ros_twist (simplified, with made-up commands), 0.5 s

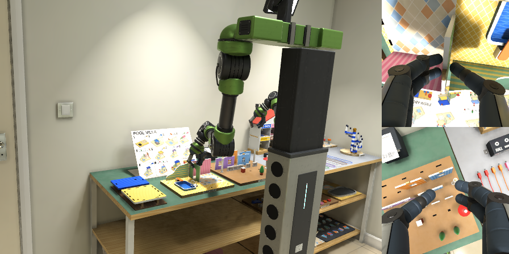R 578 -456 302, 47 -18 -86, -29 -96 5, 29, tips 0 -24 146, 12 22 147, -12 22 147. L 530 63 105, 24 -13 -96, 4 99 -13, 11, tips 0 15 144, 12 -13 146, -12 -13 146. Base. Camera -938 1119 680, 81 -56 -19, -56 -83 5

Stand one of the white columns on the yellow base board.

right_twist: {linear: {x: 0.047, y: -0.057, z: -0.176}, angular: {x: 0.19, y: 0.59, z: -0.31}}
right_gripper: {position: 0.029}
right_thumb: {thumb_x: 0.000, thumb_y: 0.000, thumb_z: 0.000}
right_index: {index_x: 0.000, index_y: 0.000, index_z: 0.000}
right_middle: {middle_x: 0.000, middle_y: 0.000, middle_z: 0.000}
left_twist: {linear: {x: 0.001, y: 0.011, z: 0.093}, angular: {x: -0.01, y: -0.01, z: 0.05}}
left_gripper: {position: 0.017}
left_thumb: {thumb_x: 0.000, thumb_y: -0.002, thumb_z: 0.002}
left_index: {index_x: 0.000, index_y: -0.002, index_z: 0.000}
left_middle: {middle_x: 0.000, middle_y: 0.000, middle_z: 0.000}
cmd_vel: {linear: {x: 0.000, y: 0.000}, angular: {z: 0.000}}
